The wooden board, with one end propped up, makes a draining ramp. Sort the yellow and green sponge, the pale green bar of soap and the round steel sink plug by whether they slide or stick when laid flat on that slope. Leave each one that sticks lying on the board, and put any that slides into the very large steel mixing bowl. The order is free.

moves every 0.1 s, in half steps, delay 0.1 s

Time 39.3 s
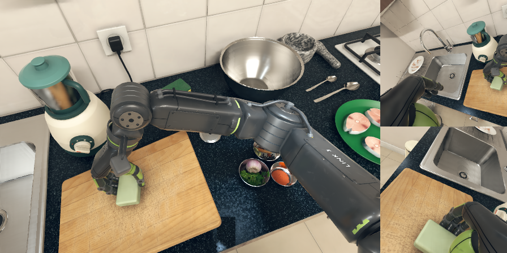C555 R460621295524596483403522487048t515514624i521577626m504577625r487575621l473574610e543592314 L476537242500600499589500455096t515512623i521394624m504394625r487393622l472396602e474503158

Rt501518497i500489498m500494499l500497500
hold
Rt500518497l500500499
R500494498
R498474500l500499500
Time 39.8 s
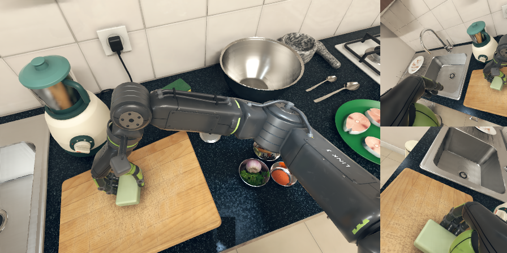C555 R460621295524595483403522487047t516514624i521577625m504576625r487575621l472573609e543592314 L476537242500600499589500455096t515512623i521394624m504394625r487393622l472396602e474503158

R500454504
R521446525500502502500
R547448549502504502500
R568462568504508504500
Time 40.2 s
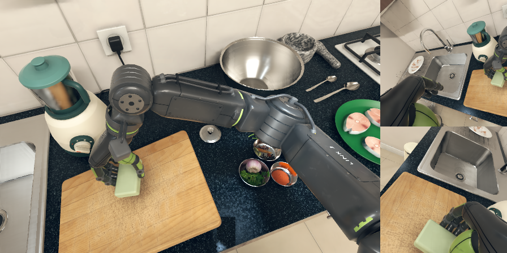C555 R464611301523596483403521489047t516514624i521577625m504576625r487575621l472573609e546588316 L476537241500600500589500455096t515512623i521394624m504394625r487393622l472396602e474503158

R576474572504510506500
R580482572504512506500
R578482572506512506500e592472511
R580482572506512506500
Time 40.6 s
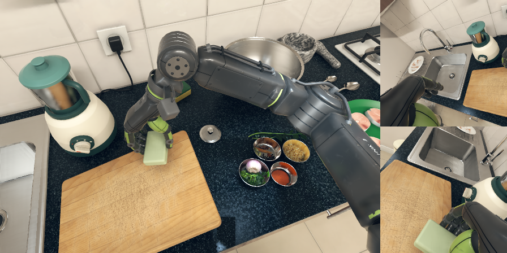C555 R479608316517597484402517496047t516514624i521577625m504576625r487575621l472573609e560586319 L477537242500600499589500455096t515512623i521394624m504394625r487393622l472396602e474503158

R578482572506514506500
R578482570506514506500
R580484572506512506500
R580484574506512506500
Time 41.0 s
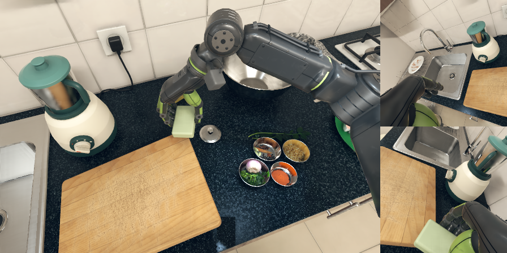C555 R496604332511599487401512507047t516514624i521577625m504576625r487575621l472573609e580579319 L476536242500600499589500455096t515512623i521394624m504394625r487393622l472396602e474504158

R580482574506514506500
R580482572506514506500
R578482570506512506500
R578484570506512506500
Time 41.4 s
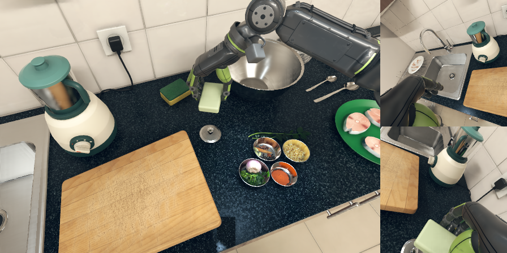C555 R515601351504599491402506518047t516514624i521577625m504576625r487575621l472573609e598567314 L476537242500600499589500455096t515512623i521394624m504394625r487393622l472396602e473504158

R580482572506514508500
R580484572506514506500t499518497
R578482572506514506500
R578482572506512506500
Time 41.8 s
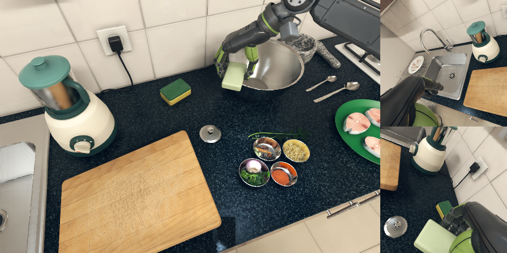C555 R530598365499600494404500527047t515514624i521577625m504576625r487575621l472573609e603562310 L477537242500600499589500455096t515512623i521394624m504394625r487393622l472396602e473504158

R580484574508512506500
R578494572506512506500
R574504570504512506500
R558534556
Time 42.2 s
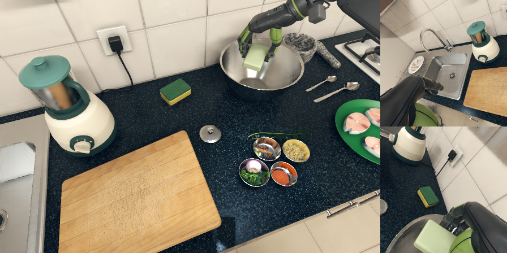C555 R547597382493600498407494535047t515514624i521576625m504576625r487575621l472573609e604561310 L477537242500600500589500455096t515512623i521394624m504394625r487393622l472396602e473504158

R541562537502504500500
R522566517
R508552502
R502528496
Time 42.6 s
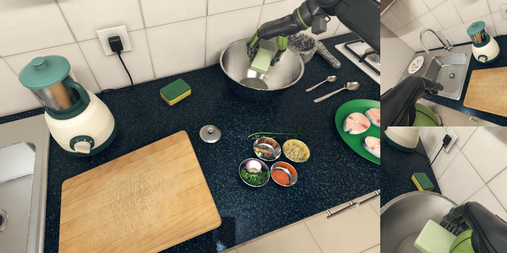C555 R554610390492600499408493538047t515514624i521576625m504576625r487575621l472573609e601565312 L476537242500600499589500455096t515512623i521394624m504394625r487393622l472396602e473504157

R500506494
hold
hold
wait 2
R498496496
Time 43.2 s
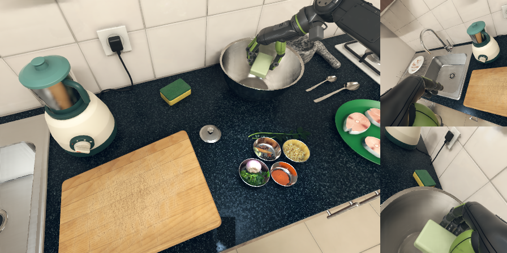C555 R554611390492600500408493538047t515514624i521576625m504576625r487575621l472573609e602565312 L477537242500600499589500455096t515512623i521394624m504394625r487393622l472396602e473504158

R496496496
hold
hold
hold
R500514500
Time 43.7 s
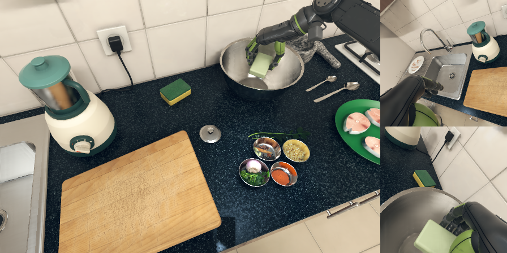C555 R554611390492600500408493538047t515514624i521576625m504576625r487575621l472573609e601565312 L476537242500600499589500455096t515512623i521394624m504394625r487393622l472396602e473504158

R502534502
R502554504
R502564504
R500560500
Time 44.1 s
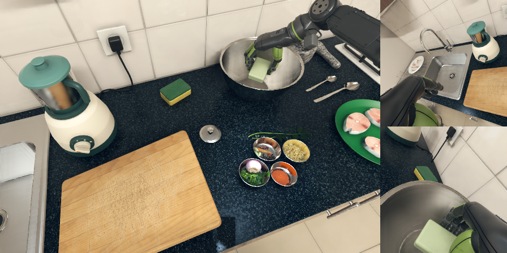C555 R554621391492600499408493538047t515514624i521576625m504576625r487575621l472573609e599568313 L477537242500600499589500455096t515512623i521394624m504394625r487393622l472396602e473504158

R500550498
R500538498
R500528496
R500512496
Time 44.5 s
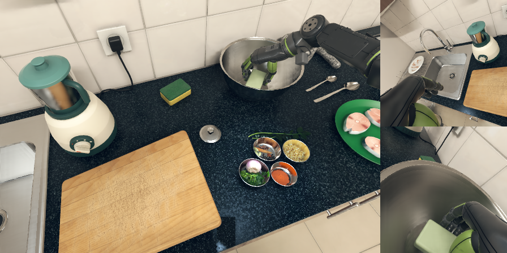C555 R554631391492600500408493538047t515514624i521576625m504576625r487575621l472573609e597570314 L476537242500600499589500455096t515512623i521394624m504394625r487393622l472396602e473504158

hold
R500496496
hold
R502498496t499514498i500493499m501496499r500499500
Rt500505500i500498500m500499500r500499500l500499500
Rt500499500i500501500m500501500r500501500l500501500
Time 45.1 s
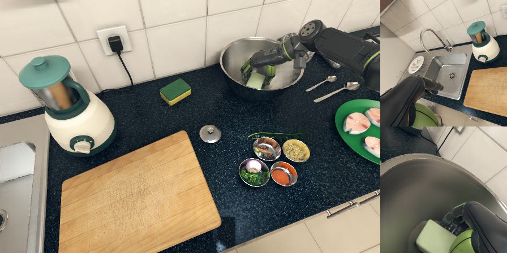C555 R554633391492600500408493538047t515514624i521577625m504576625r487575621l472573609e597571314 L476537242500600499589500455096t515512623i521394624m504394625r487393622l472396602e473504158

Rt500497500i500503500m500503500r500503500l500504500
Rt500496500i500505500m500505500r500506500l500505500
Rt500490500i500511500m500512500r500513500l500515500
Rt500493500i500509500m500510500l501513500
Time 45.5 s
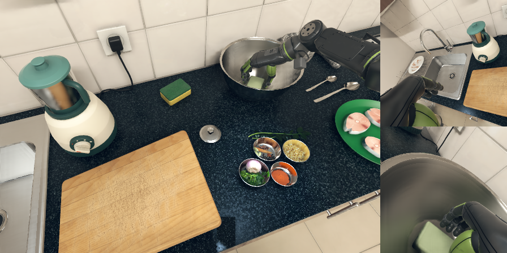C555 R554633391492600500408493538053t515511625i521580625m504579625r487578621l472576609e597571314 L476537242500600499589500455096t515512623i521394624m504394625r487393622l472396602e473504158

Rt500496500
Rl500503499
Rt500501500
hold
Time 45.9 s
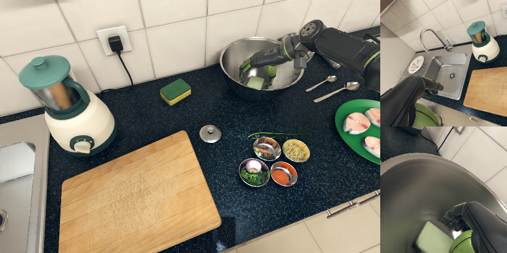C555 R554633391492600500408493538070t515504625i521588625m504589625r487589621l473590609e597571314 L477537242500600499589500455096t515512623i521394624m504394625r487393622l472396602e473504158

hold
R500474496
R500450498
R500426498
R498410496
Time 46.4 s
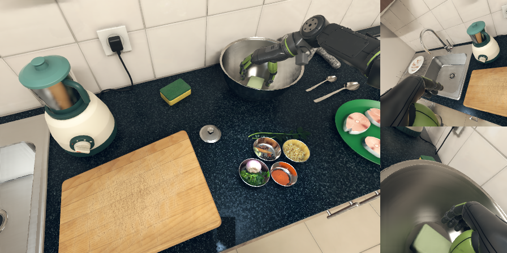C555 R554626391492600500408493538069t515505625i521588625m504589625r487589621l472591609e599568313 L477537242500600499589500455096t515512623i521394624m504394625r487393622l472396602e473504158

R498398496500496500500
R496394494502492500500
R487400480502490498500
R471412463500488496500
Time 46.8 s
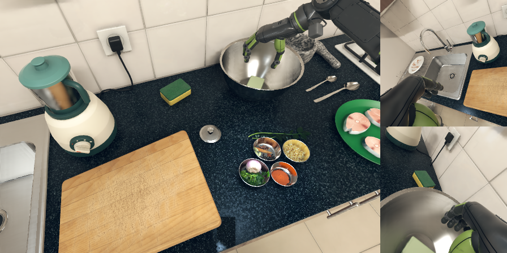C555 R553605391492600500406492534069t515505625i521588625m504589625r487589621l472591609e599567313 L477537242500600499589500455096t515512623i521394624m504394625r487393622l472396602e473504158

R454440443500486496500
R438468426500486496500
R434492418500486498500
R432504416500486498500
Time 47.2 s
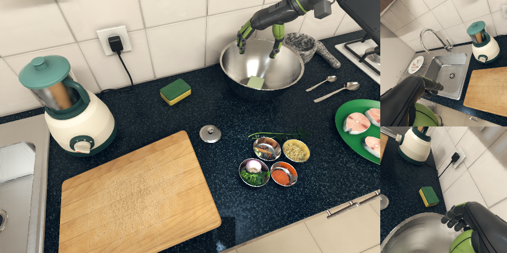C555 R542595378496600500403496525069t515505625i521588625m504589625r487589621l472591609e604562310 L476537242500600499589500455096t515512623i521394624m504394625r487393622l472396602e473504158

R434508418500486498500
R432510418500486498500
R432510420500488498500
R432512418500488498500
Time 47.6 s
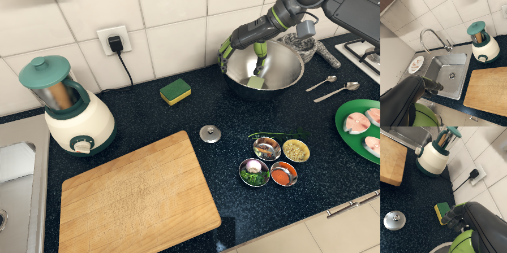C555 R530596363497600500401497516069t515505625i521588625m504589625r487589621l472591609e606560309 L477536242500600499589500455096t515512623i521394624m504394625r487393622l472396602e473504158

R434524422500486498500
R440538428500488498500
R458556447498492500500
R475570465
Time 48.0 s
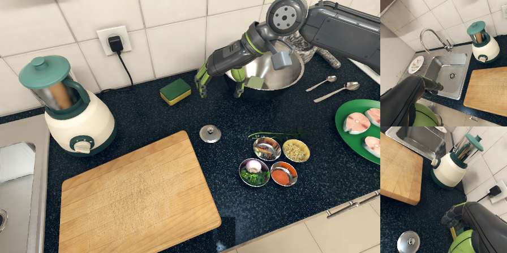C555 R516602347500600501400500507069t515505625i521588625m504589625r487589621l472591609e604562310 L476537241500600499589500455096t515512623i521394624m504394625r487393622l472396602e473504158

R488564484
R498546494
R500524496
hold
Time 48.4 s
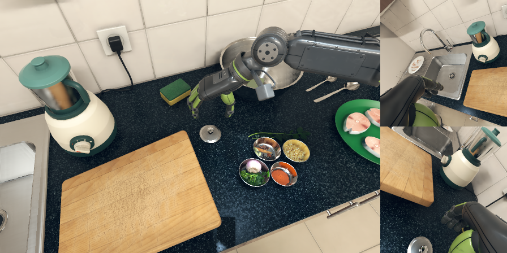C555 R512616342500600500400500505069t515505625i521588625m504589625r487589621l472591609e603563311 L476537242500600499589500455096t515512623i521394624m504394625r487393622l472396602e473504158

hold
hold
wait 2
R502498500
hold
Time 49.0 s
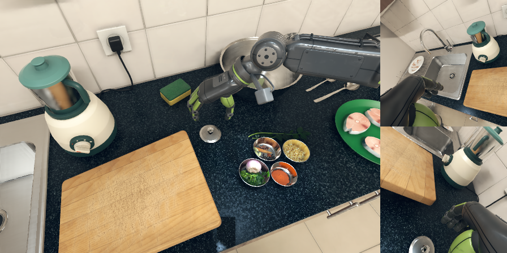C555 R512617342499600500400499505069t515505625i521588625m504589625r487589621l472591609e603562311 L476537242500600499589500455096t515512623i521394624m504394625r487393622l472396602e473504158

hold
hold
R502514500t500511500i500488500m500488500r500488500l500487501
R502532504500498498500
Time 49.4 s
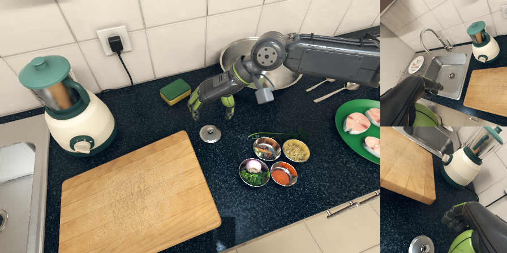C555 R512617343499600500400499505068t515505625i521588625m504588625r487589621l472590609e603562310 L476537242500600499589500455096t515512623i521394624m504394625r487393622l472396602e473504158

R502548504t500511500i500488500m500488500r500488500l500489500
R500556504t500508500l500498499
R500552502t500502500i500496500m500496500l500498500
R500542498t500503500m500498500l500499500
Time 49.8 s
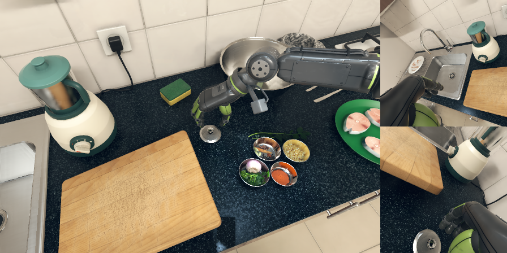C555 R513630344500600500400500504041t515519625i521574625m504574625r487575621l472577609e601565312 L476537242500600499589500455096t515512623i521394624m504394625r487393622l472396602e473504158

R502532496i500497500m500498500
R502526496t500508498i500496499m500498499
R500512498t500501500i500501500m500501500
R500502498i500502500m500501500
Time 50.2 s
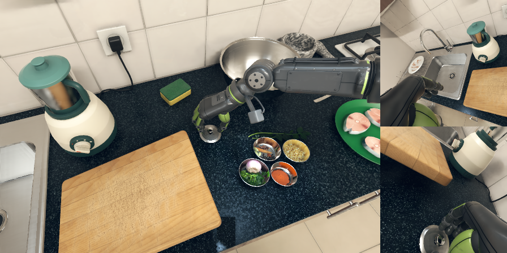C555 R513635344500600500400500504034t515523624i521570625m504572625r487575621l473576609e600566312 L476537242500600499589500455096t515512623i521394624m504394625r487393622l472396602e473504158

hold
Rt500499500
Rt500506500i500495500m500495500r500495500l500496500
hold
Rm500495500r500495500l500496500
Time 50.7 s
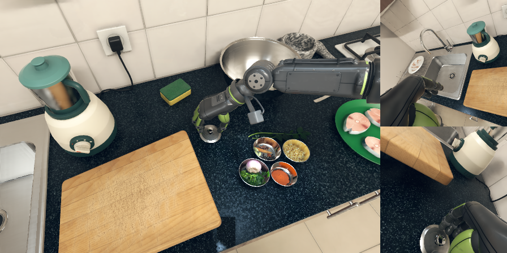C555 R513636344500600500400500504030t515525625i521569625m504570625r487571621l473573609e600566312 L476537242500600499589500455096t515512623i521394624m504394625r487393622l472396602e473504158

Rt500505500i500495500m500495500r500495500l500495500
Rt500505500m500495500r500495500l500495500
Rt500505500i500495500m500495500r500495500l500495500
Rt500504500i500495500m500495500r500495500l500495500
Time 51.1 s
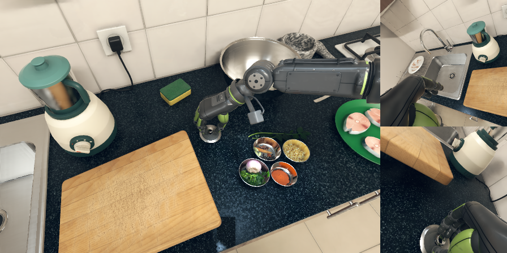C555 R513636344500600500400500504020t515530625i521565625m504565625r487566621l473568609e600566312 L476537242500600499589500455096t515512623i521394624m504394625r487393622l472396602e473504158

Rt500505500i500495500m500495500r500495500l500494500
Rt500500499i500500499m500495500r500495500l500494500
Ri500501500m500495500r500495500l500494500
Rt500506498i500496499m500499499r500495500l500495500
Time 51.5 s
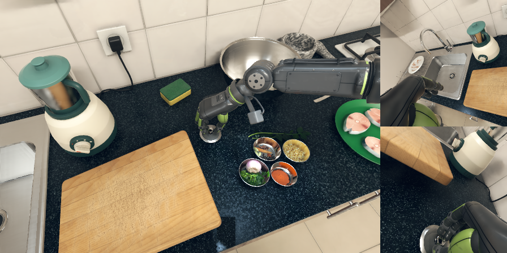C555 R513635344500600500400500504016t515530624i521563625m504559626r487559621l472560609e600566312 L476537242500600499589500455096t515512623i521394624m504394625r487393622l472396602e473504158

Rt501513497i500493499m500499499
Rm500500499
Ri499493498m500498499
Rt501511497m500497498
Ri499492498
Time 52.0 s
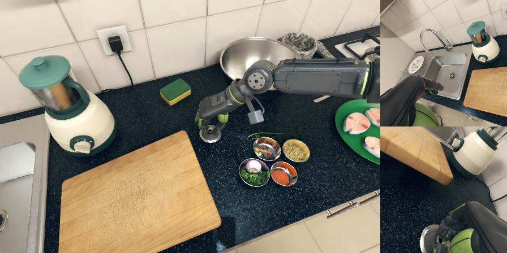C555 R513635344500600500400500504013t515533624i521562626m504560626r487555621l473557609e600566312 L477537242500600499589500455096t515512623i521394624m504394625r487393622l472396602e473504158

Rt501512497
R500494498
R500474498i500491497m501496499
R500448498t501512496
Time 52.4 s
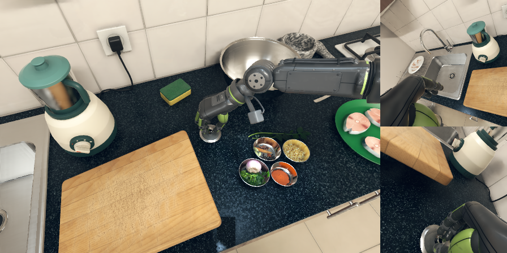C555 R513635344500600500400500504013t515534624i521563626m503560625r487555621l473557609e600566312 L476537242500600499589500455096t515512623i521394624m504394625r487393622l472396602e473504158

R498422498
R496402494t501513496i499491497
R490394484500498494500
R481398469500496490500t502514496m500496498
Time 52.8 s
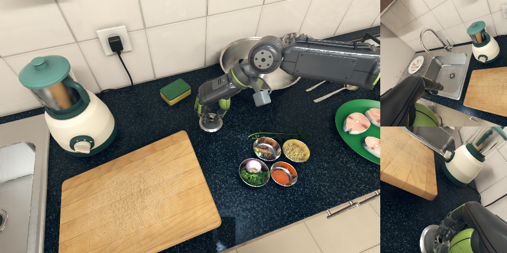C555 R512617344501600500400501504013t515534624i522562626m504560625r487555621l473557609e602563311 L476537242500600499589500455096t515512623i521394624m504394625r487393622l472396602e473504158

R464422445500494488500i499490497
R450444424500492486500t502515495m500495498
R443468412500494486500e431542528
R439484408500494486500e423538526
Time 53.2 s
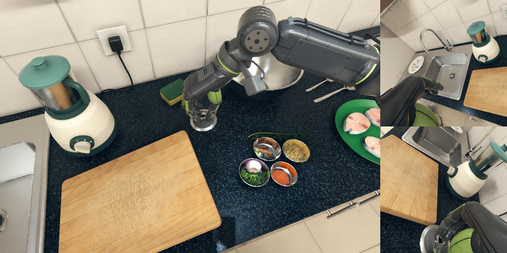C555 R504602331510600500401510499012t515534624i521562626m504560625r487555621l473557609e595570315 L477537242500600499589500455096t515512623i521394624m504394625r487393622l472396602e473504158

R437494406500494486500e413536521
R439502406500492486500e407534517
R448516420500494490500e428526510
R464532441e452524503
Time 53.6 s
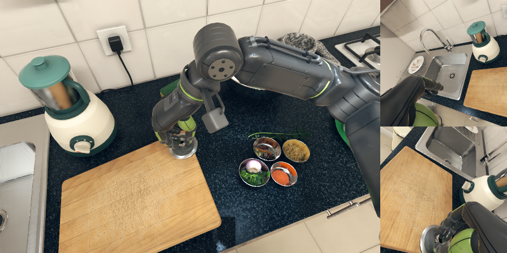C555 R490604310521598501402521495012t515534624i521562626m504560625r487555621l473557609e572579320 L476537242500600499589500455096t515512623i521394624m504394625r487393622l472396602e473504158

R481536467500498498500
R492534486
R498520496
hold
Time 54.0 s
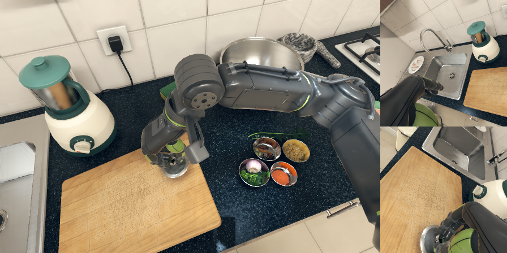C555 R487610306522598502403522494012t515534624i521562626m504560625r487555621l473557609e570581320 L477536242500600499589500455096t515512623i521394624m504394625r487393622l472396602e474504158

hold
hold
R496504496502500502500t501507498i499494498m500498499
R492512496502500504500t499500500i500499500m500499500
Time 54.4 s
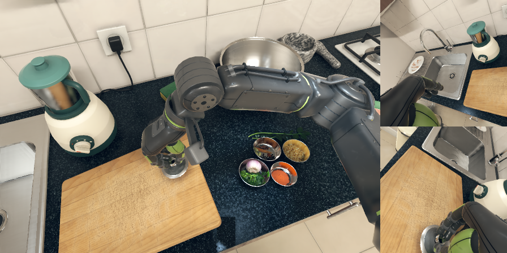C555 R487611306522598502403522494012t515534624i521562626m504560625r487555621l473557609e570582319 L476537242500600499589500455096t515512623i521394624m504394625r487393622l472396602e474504158

R484512496502500504500t500498500i500502500m500502500r500502500l500502500
R478510495t500496500i500504500m500505500r500505500l500505500
R474506495t500490499i500510499m500509499r500511500l500513500
R472504495t500477499i500521499m500522499r500523500l499522501
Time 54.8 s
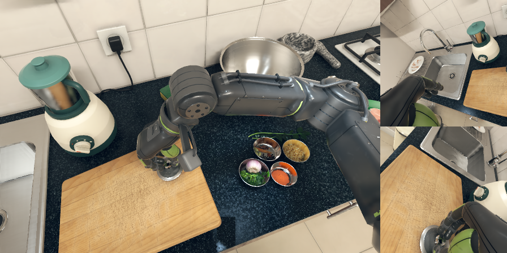C555 R483614305520598503402520494019t515530624i521565626m504563625r487559621l473560609e568583319 L476537242500600499589500455096t515512623i521394624m504394625r487393622l472396602e474504158

R472504495t500470500i500529500m500525501r500530501l498530499
R474504495t500474500i500524500m500526500r501525501l500526496
R480502497r501517500l501516495
R486500498r500510499l501507497
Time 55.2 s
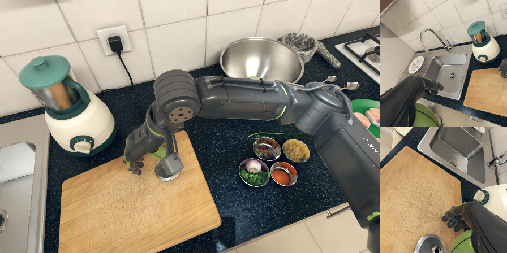C555 R477615305520598503402520494080t515499624i521596626m504592626r487590623l472592608e562585319 L476537242500600499589500455096t515512623i521394624m504394625r487393622l472396602e474504158

hold
hold
hold
R502476500
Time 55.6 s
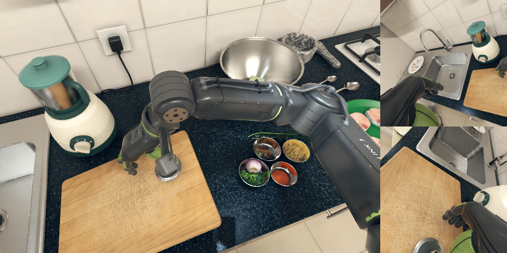C555 R476615305520598503402520494086t515496624i521598626m504597625r487598622l472598606e560586319 L476537242500600499589500455096t515512623i521394624m504394625r487393622l472396602e474504158

R502456508
R505454538502506502500
R510466572502514504500
R513480594502524506500
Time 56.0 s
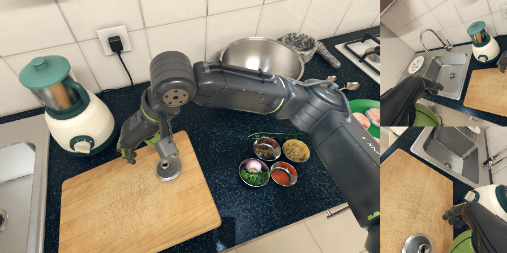C555 R477607314518598502402518499086t515496624i521598626m504597625r487598622l472598606e561583319 L476537241500600500589500455096t515512623i521394624m504394625r487393622l472396602e474504158

R513494600502528508500
R513504602502532510500
R513504602504532510500
R513506602504532508500
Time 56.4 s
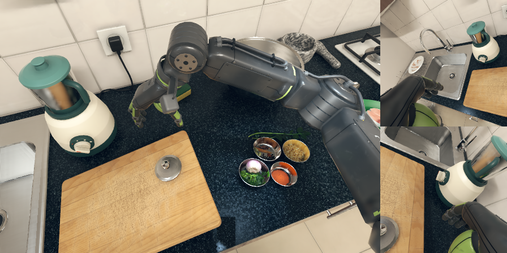C555 R479608333513599500403513519086t515496624i521598626m504597625r487598622l472598606e565582320 L477537242500600499589500455096t515512623i521394624m504394625r487393622l472396602e474504158

R513504602504532508500
R513504602504532508500e502494500
R513504602504532510500
R513506604504532510500
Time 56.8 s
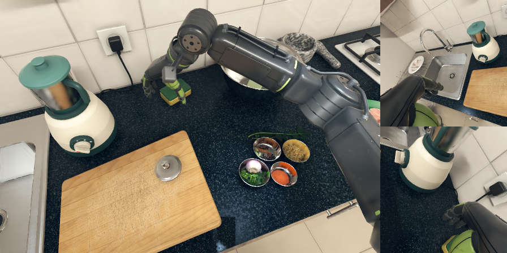C555 R481609357507600499409507542086t515496624i521598626m504597625r487598622l472598606e567581320 L476537242500600499589500455096t515512623i521394624m504394625r487393622l472396602e473504158

R513508600504532508500
R511512596504528508500
R510518584504520506500
R506526556504512502500
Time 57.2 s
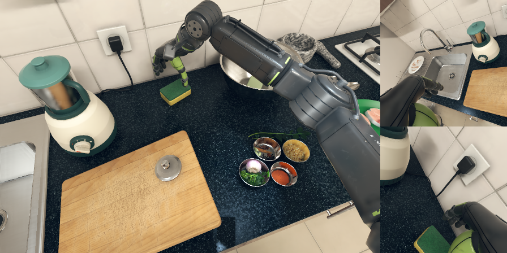C555 R484612379500600499420501561086t515496624i521598626m504597625r487598622l472598606e562581320 L476537242500600499589500455096t515512623i521394624m504394625r487393622l472396602e473503158

R501530526
R500520506
R500504498
hold
